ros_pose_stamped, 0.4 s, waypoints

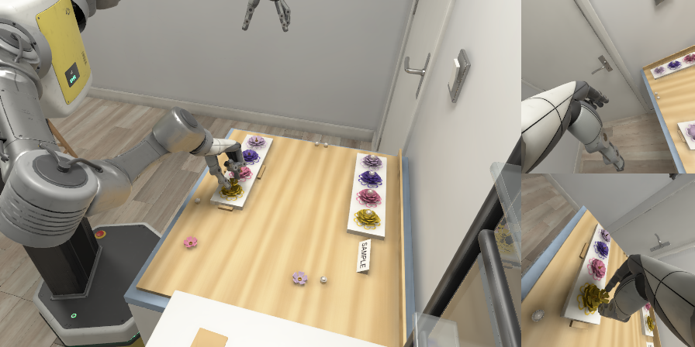R 520 -217 76, 28 -20 -94, 61 80 1, 14, tips 15 29 134, 17 72 136, 7 47 77, -11 44 68. L 642 189 336, 0 0 -100, -100 0 0, 104, tips 9 10 133, 25 -112 135, 6 -113 135, -11 -113 131. Base. Camera 524 -952 702, 8 77 -64, 100 -9 1
right_pose: {position: {x: 0.5200, y: -0.2169, z: 0.0765}, orientation: {x: 0.316, y: 0.933, z: -0.051, w: 0.168}}
right_gripper: {position: 0.0138}
right_thumb: {thumb_x: 0.0150, thumb_y: 0.0293, thumb_z: 0.1345}
right_index: {index_x: 0.0167, index_y: 0.0716, index_z: 0.1357}
right_middle: {middle_x: 0.0070, middle_y: 0.0470, middle_z: 0.0773}
right_ring: {ring_x: -0.0108, ring_y: 0.0435, ring_z: 0.0683}
left_pose: {position: {x: 0.6425, y: 0.1894, z: 0.3360}, orientation: {x: 0.707, y: -0.707, z: -0.001, w: 0.000}}
left_gripper: {position: 0.1037}
left_thumb: {thumb_x: 0.0088, thumb_y: 0.0099, thumb_z: 0.1331}
left_index: {index_x: 0.0249, index_y: -0.1125, index_z: 0.1348}
left_middle: {middle_x: 0.0065, middle_y: -0.1125, middle_z: 0.1353}
left_ring: {ring_x: -0.0114, ring_y: -0.1133, ring_z: 0.1313}
base: {forward: 0.0000, left: 0.0000, turn_left: 0.000}

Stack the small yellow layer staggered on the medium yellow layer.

right_pose: {position: {x: 0.5169, y: -0.2140, z: 0.0737}, orientation: {x: 0.315, y: 0.933, z: -0.051, w: 0.166}}
right_gripper: {position: 0.0002}
right_thumb: {thumb_x: 0.0149, thumb_y: 0.0322, thumb_z: 0.1340}
right_index: {index_x: 0.0161, index_y: 0.0693, index_z: 0.1351}
right_middle: {middle_x: 0.0070, middle_y: 0.0470, middle_z: 0.0772}
right_ring: {ring_x: -0.0108, ring_y: 0.0435, ring_z: 0.0682}
left_pose: {position: {x: 0.6424, y: 0.1890, z: 0.3360}, orientation: {x: 0.707, y: -0.707, z: -0.001, w: 0.000}}
base: {forward: 0.0000, left: 0.0001, turn_left: 0.000}
